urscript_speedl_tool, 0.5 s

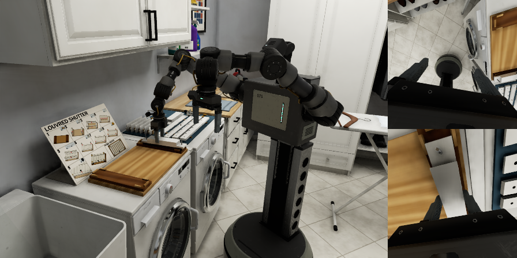R -197 621 1426, -1 100 0, 38 0 92, 49. L 47 357 954, 0 100 0, -62 0 78, 110. Base. Camera 692, 0 37 93, 100 0 0

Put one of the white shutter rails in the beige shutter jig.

speedl(in_tool([0.034, 0.000, 0.004, 0.00, 0.04, 0.00]), a=5) # right
rq_move(160) # right
speedl(in_tool([0.000, 0.000, 0.000, 0.00, 0.00, 0.00]), a=5) # left
rq_move(0) # left
set_base([0.000, 0.000, 0.000])
